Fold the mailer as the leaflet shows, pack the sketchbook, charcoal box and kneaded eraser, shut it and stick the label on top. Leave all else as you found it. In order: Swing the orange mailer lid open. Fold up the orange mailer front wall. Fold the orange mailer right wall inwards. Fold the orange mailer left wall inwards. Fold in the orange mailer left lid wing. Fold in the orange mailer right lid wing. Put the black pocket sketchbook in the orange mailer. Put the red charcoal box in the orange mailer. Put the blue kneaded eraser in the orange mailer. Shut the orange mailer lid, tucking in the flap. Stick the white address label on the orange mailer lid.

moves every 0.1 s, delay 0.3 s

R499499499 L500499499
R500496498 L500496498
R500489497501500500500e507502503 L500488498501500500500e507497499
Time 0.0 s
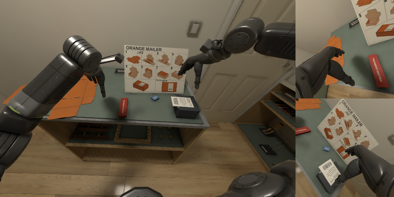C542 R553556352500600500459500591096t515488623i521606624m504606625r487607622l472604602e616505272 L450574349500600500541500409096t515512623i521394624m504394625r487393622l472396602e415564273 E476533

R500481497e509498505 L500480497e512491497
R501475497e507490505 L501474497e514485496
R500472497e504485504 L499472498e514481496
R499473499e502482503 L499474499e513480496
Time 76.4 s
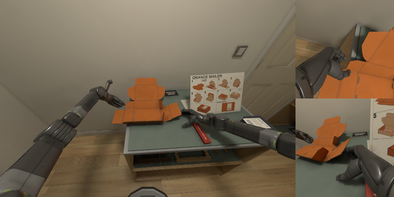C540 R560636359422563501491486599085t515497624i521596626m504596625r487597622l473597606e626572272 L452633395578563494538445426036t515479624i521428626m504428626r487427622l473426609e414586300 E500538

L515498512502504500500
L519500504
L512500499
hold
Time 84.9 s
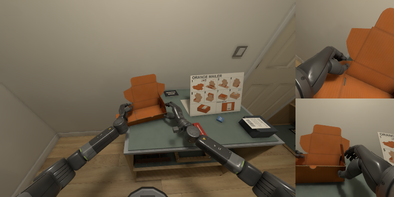C539 R532623368444552564513429570056t515513625i521585625m504582625r488580622l473582609e606612261 L469632385551544573577515437000t517458623i521444626m504448625r488452622l473451609e413616274 E500538

R496499501503497491500t499504500 L501506495t495494498m500503499
R494499501502496487500t499502500r500497500l500498500 Lt496493498i499508497
R493499501502496485500t499500500i501498500 Li499507498
R494500500501496489500t499499500 Lt498492497
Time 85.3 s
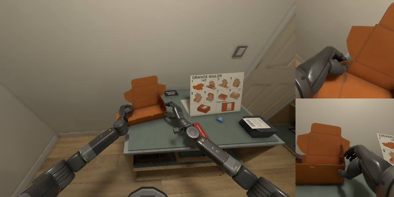C539 R533623369444550566511426566050t516516624i520582625m504580625r488577622l473579609e604615259 L470632383552544573577514437000t517459623i521445626m504448625r487451622l473451609e413616273 E500538

R496500499500498495500 L499505499
Ri502499500
Lt498493497i499507497
hold
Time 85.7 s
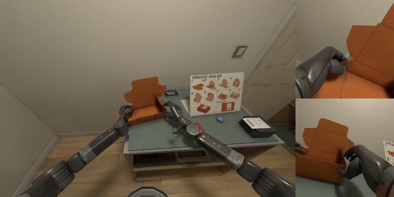C539 R531623369450558565495424564050t516515624i519581625m504579625r488575622l473577609e608608265 L470633382551545573577514438000t516460624i522445626m503448626r487451622l472451609e413617273 E500538

Ri500499500 Lt500483493i498512495m501505497r501503498l500501500
Ri499500500 Lt502471485i498519491m501509495r501505498
Rt500499500i500501500m500501500r500501500l500501500 Lt503466482i498522490m501510495
Rt500498500i500502500m500502500r500502500l500502500 Lt503467482i500522490r501505497l501501499
Li502523490r501506497
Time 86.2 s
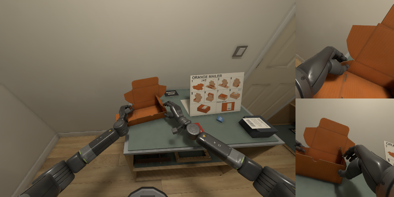C539 R531623369451558564494424564050t515515624i520582625m504579625r488575622l473577609e609607265 L470633382552545573577514437000t517459623i521445626m504448625r487451622l472451609e413617273 E500538

Lt503468481i500522489
R497501500500498495500i501500500 L499504499
R496501500501496488500 L499506499
R495502501501494483500
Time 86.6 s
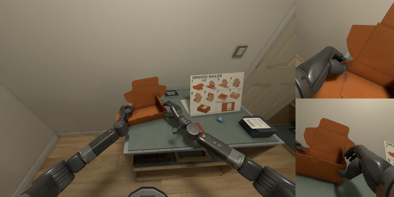C539 R531623369451558564494424564054t515513624i519584625m504580625r488576622l473579609e609607265 L470633382551545573577515437000t518458623i520446626m503448625r487451622l473452608e413617273 E500538

R495503501501494482500i502499501
R495503501501494482500
R495503500501494482500i502498501
R494504501499496482500e504465525
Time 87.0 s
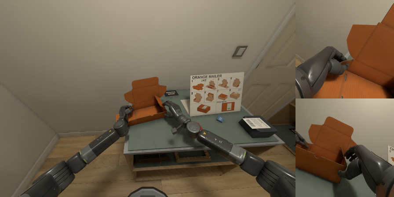C539 R530624370458565563476425562055t515513624i519585625m504580625r488576622l473579609e613598272 L470633382551545573577515437000t518457623i520445626m503448625r487451622l473452608e413617273 E500538

R495504501497498482500i501497500e500461528
R495504501496500481500
R494505500496501481500
R494505500495501481500i501499499
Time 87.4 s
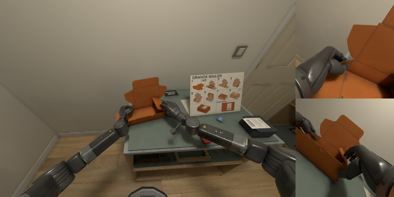C539 R529625370469573561456432559055t516512624i520584626m504580625r488576622l473579609e614589279 L470633382551545573577515437000t519458623i521445626m503448625r487451622l473452608e413617273 E500538

R495504501494503482500
R496503501494504483500
R496503501494504483500e479474523 Li499521490m501510494
R497503503495499486500
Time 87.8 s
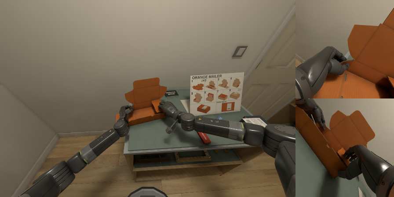C539 R528628370495583556439453564054t515513624i520583625m504580625r488577622l473579609e609572293 L471633382551545573576515437000t519458623i521446626m503448625r487451622l473452608e413617273 E500538

R500503506499490493500i499500500
R502504508501484497500i499501501 Lm502508496
R503504508501482498500
R502503509502481499500
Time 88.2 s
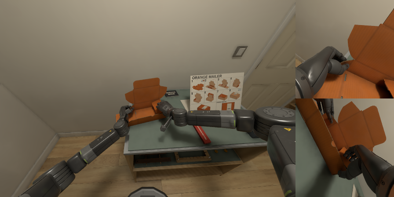C539 R527629371513585551431471566054t515512624i521582625m504580625r488577622l473579609e604564299 L471633382552544573576515437000t519458623i520446626m502448625r487451622l473453608e414617273 E500538

R502503510502481499500
R501502510502482498500t500502500
R500501511502482496500t499502500i502501500r500504500l500504500
R499501512502482495500t500507500i501498500r500502500l500501500
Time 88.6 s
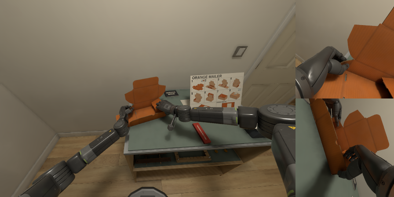C539 R528631375501583556415471545056t516512624i519584626m504582625r488577622l473579609e605561298 L470633382551545573576515437000t519458623i520445626m503448625r487452621l473453608e413617273 E500538

R498500512502483495500t500509500i501497500m500499500
R497499512502483494500m500499500
R498499512502483493500t500507499i501496500m500497500r500498500l500498500
R498498511501483492500t499506499i501496500m500497500r500497500l500497500 Lt500468482i499523490r501503499
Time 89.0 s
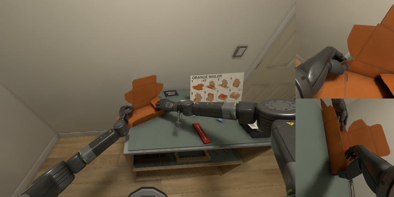C539 R528631379492582557406475523056t516512624i520585626m504581625r488579622l473581609e602558301 L470633382551545573577515437000t519457623i520445626m503448625r487452621l473453608e413617273 E500538

R498497511501484491500i500496500m500497500r500496499
R497496511501485491500t499502500m500497500r500496499l500497500
R497496511500485491500t499501500r500497500l500497500
R498497508500489493500i500499500m500498500r500498500e481501507
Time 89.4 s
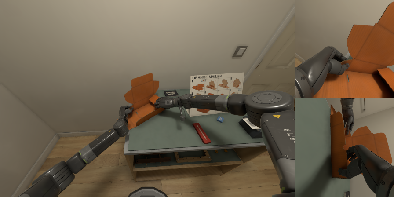C539 R526631385485581556401486494043t516521624i521580626m504578625r488577622l473578609e592553307 L470633382551545573577515438000t519457623i521444626m503449625r487453621l473453608e413617272 E500538

R499499503500495496500r500498500l500498500e492503503
Rt499500500
R500499499
hold
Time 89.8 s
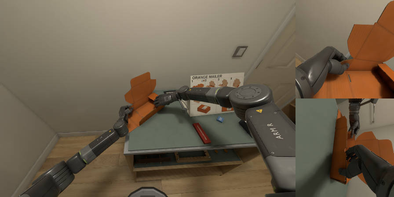C539 R526630389484583554403498476041t516521624i521578626m504575625r488573621l473575609e584553310 L470634382551545573577514438000t520457623i522444627m503449625r487453621l473453608e414617272 E500538

hold
Lt498469482i497523489
R501500500t499500500
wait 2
R501499498500501500500 L501504500499501500500
R500499488500506500500 L500504501499505500500
R499499477500512500500 L500504501499510501500
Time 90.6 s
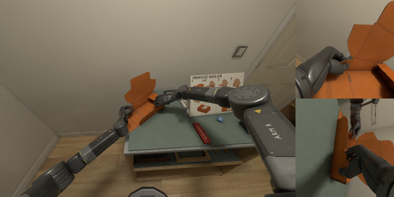C539 R526630389485583554403498475041t516520624i521578626m504575625r488572621l473574609e584553310 L470634382551545573577514438000t520457623i522444626m503449625r487453621l473453608e414617272 E500538

R498499469500516500500t500496500i500499500m500503500r500506500l499506500 L500505501498514501500
R496499467500517500500t500492500i500503500m500507500r500510500l499510500 L500505501498516501500
R496499472500514500500m500506500 L500505501499514501500
R498499486500507500500l500504500 L501505500499507501500
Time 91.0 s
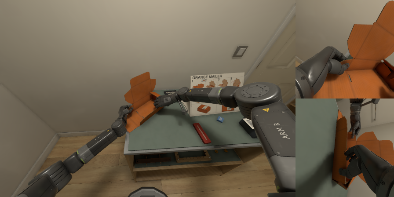C540 R526630384490583555401498484041t515520624i521578626m504575625r488572621l473574609e589548308 L470634382556545569572515432000t520457623i522444627m503449625r487453621l473453608e411615272 E500538

hold
hold
R501499499500500500500 L501499499500500500500
Lt497469482
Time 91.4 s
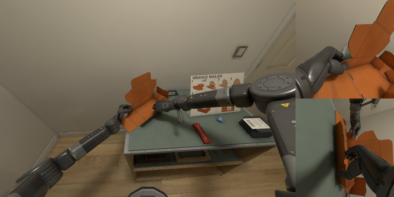C539 R525630373501583556400498504053t515513624i521581626m504581625r488581621l472584609e592540305 L470634382567546559559515421000t520457623i522444627m503448625r487453622l473453608e405611273 E500538

hold
hold
hold
hold
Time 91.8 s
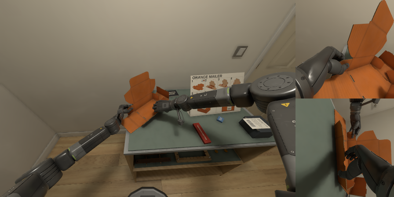C540 R525630373501583556400498504054t515513624i521581626m504581625r488582621l472584609e592540305 L470634382567545559559515421000t519456623i522444627m503449625r487453621l473453608e404611272 E500538

R501499504500498500500 L501501500499498501500
R501499506500497500500 L502503499
R496500491500505500500 L502503500499505501500
R491500474500514500500 L500503501499513501500
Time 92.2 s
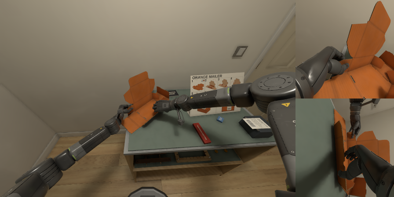C540 R525630373500583556400498503054t515513624i521581626m504581625r488582621l472584609e592540305 L470634382567546559560515421000t519456623i522444626m503449625r487453621l473453608e405611273 E500538

R487499466501518500500 L499503501499516501500t497470482i497525488m502508495
R486499466501519500500 L499503500499517502500
R485499469500519500500e490499504 L499503500499517502500
R484500471500518500500e491511506 L499503500499516502500t496471483m501510494
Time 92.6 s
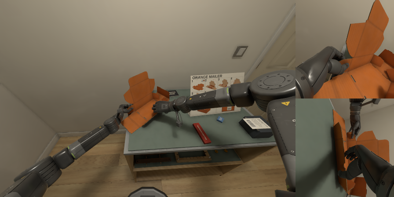C540 R523630368507583555401498515054t515513624i521581626m504581625r488582621l472584609e590536305 L470634383572547551551515415000t520456622i522443627m503449625r487453621l473453608e401606275 E500538

R484500473500517500500e491516507 L500503500499515502500
R484496478500514500500e489515507 L500502499499514502500
R489480487500508500500e499506501 L500503498499509501500
R495461496500503500500e507485494 L500503497
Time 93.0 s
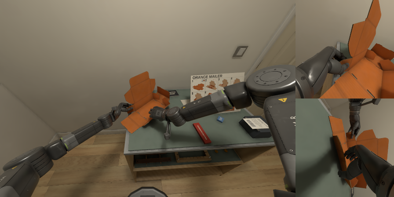C540 R516630354522583552409498542054t515513624i521581626m504581625r488582621l472584609e586539308 L469634383581548533530515406000t520456622i522443627m504448625r487453621l473453608e397596281 E500538

R500449497e508466489 Lm500511493
R501450493500500501500e507463487
R505465495498504506500 Lm501510494
R510481499497509512500 Lm502507496r501502499
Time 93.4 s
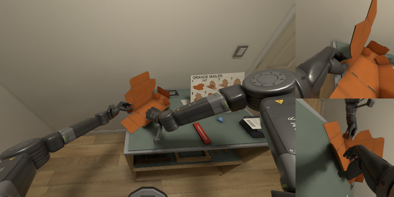C540 R512619349527583549414498551054t515513624i521581626m504581625r488582621l472584609e587533306 L469634383584548525520515403000t520456622i522443627m505448625r487453621l473453608e396592283 E500538

R513492501496510515500
R514492502496510516500 Lm501509495
R515492502496511516500
R515493502496511515500
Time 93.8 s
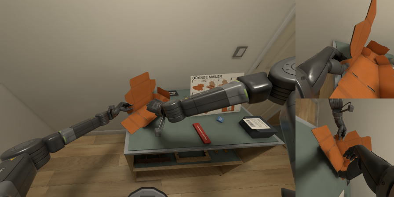C539 R515606348521587544419490558054t515513624i521581626m504581625r488582621l472584609e596530301 L469635383584548525520515403000t520456622i522444627m504449625r488453621l473453608e396593284 E500538

R515495503496510515500
R515497503497510515500e520512487
R515498503497511515500e520514487
R515499503496511515500e519516487
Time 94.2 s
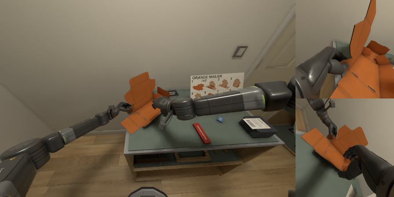C539 R519604349508592537432478570054t515513624i521581626m504581625r488582621l472584609e604535297 L469634383584549525520515403000t520456622i522444627m504449625r488453621l473453608e396593284 E500538

R515500504496510515500e518518486
R514501503497509514500e515516487
R509501502498506509500
R503500500
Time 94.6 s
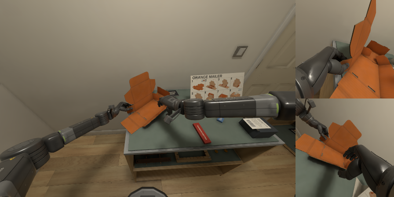C540 R525603350492594532450468581054t515513624i521581626m504581625r488582621l472584609e613541291 L469634383584549525520515403000t520456622i522444627m504449625r488453621l473453608e396592284 E500538

R500500499
Lr500501500
hold
hold
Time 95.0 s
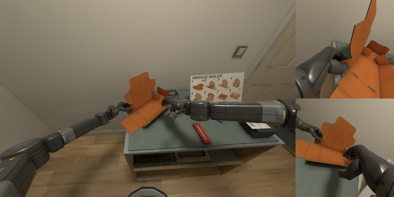C539 R528604352482594530462465586054t515513624i521581626m504581625r488582621l472584609e617545287 L469634383584549525520515403000t520456622i522444627m504449625r488453621l473453608e396592284 E500538

R495510518497498498500 Lm501509496r500503499
R489522538494495495500
R486527546492493494500e462490532
R486525545493494494500e455486532
